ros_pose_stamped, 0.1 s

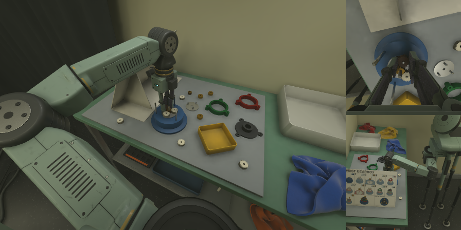R 635 187 83, 0 0 -100, 94 -35 0, 23. Base. Head 18 45. Camera 233 25 459, 67 22 -71, 31 -95 0
pose: {position: {x: 0.6353, y: 0.1865, z: 0.0832}, orientation: {x: 0.820, y: 0.572, z: -0.002, w: 0.000}}
gripper: {position: 0.0234}
base: {forward: 0.0000, left: 0.0000, turn_left: 0.000}
head: {pan: 0.314, tilt: 0.786}

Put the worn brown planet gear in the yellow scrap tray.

pose: {position: {x: 0.6353, y: 0.1865, z: 0.0947}, orientation: {x: 0.820, y: 0.572, z: -0.002, w: 0.001}}
gripper: {position: 0.0151}
base: {forward: 0.0000, left: 0.0002, turn_left: 0.000}
head: {pan: 0.313, tilt: 0.786}
